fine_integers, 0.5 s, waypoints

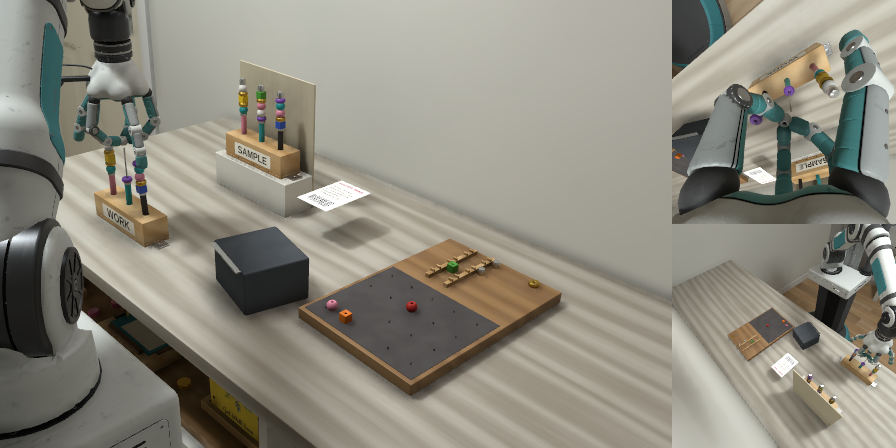R 462 513 165, 0 0 -100, 99 10 0, 11, tips 0 -13 132, 89 -29 145, 8 11 132, -8 11 132, -89 -29 145. Base. Camera -111 -565 622, 64 62 -46, 71 -70 3
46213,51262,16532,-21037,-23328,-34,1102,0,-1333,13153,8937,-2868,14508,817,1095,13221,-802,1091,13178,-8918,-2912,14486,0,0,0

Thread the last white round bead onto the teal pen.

46579,52005,15893,-21034,-23331,-39,0,0,-776,12770,8905,-2847,14524,427,592,12822,-454,710,12883,-8888,-2894,14500,3,6,-1
